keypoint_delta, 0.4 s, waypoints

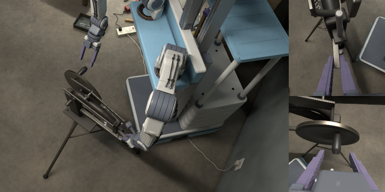R -175 1145 766, -29 87 -41, -81 0 58, 60. L 50 1245 385, -34 88 33, 70 0 71, 14. Camera 2004, 11 89 45, 99 -12 0

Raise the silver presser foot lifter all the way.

R500500500 L500482500490500490510500509
